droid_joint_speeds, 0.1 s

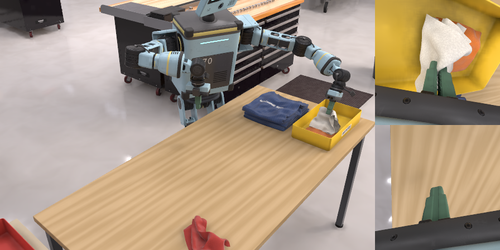R joints 117 50 -106 113 -81 83 -79, 416 -233 240, -1 0 -100, 63 77 -1, 0. L joints 85 58 -90 53 -64 68 13, 540 495 102, 17 -37 -91, 40 -82 41, 4. Torso joints 504. Base. Camera 1980 -907 1138, -80 31 -51, 38 93 -2

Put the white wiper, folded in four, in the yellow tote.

[0.00, 0.00, 0.00, 0.00, 0.00, 0.00, 0.00, 1.00, -0.07, 0.01, -0.03, -0.14, -0.04, 0.00, -0.15, 0.95, 0.000, 0.000, 0.000, 0.00]
